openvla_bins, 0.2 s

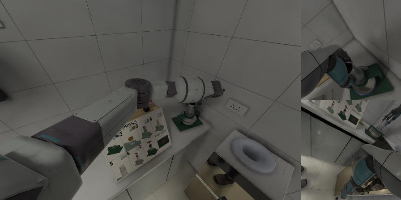R 353 555 473, 0 79 62, -29 -59 75, 119, tips 21 -14 152, 30 130 154, 6 130 154. L 330 42 846, -1 78 62, 45 56 -69, 48, tips 21 -25 153, 29 -93 154, 6 -93 154. Base. Head 18 38. Camera 754, 0 -78 -62

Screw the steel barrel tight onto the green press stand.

128 128 128 128 128 128 255 128 128 128 128 128 128 128 128 128 129 129 128 127 192 179 69 128 126 128 128 130 128 127 131 128 128 128 128 128 128
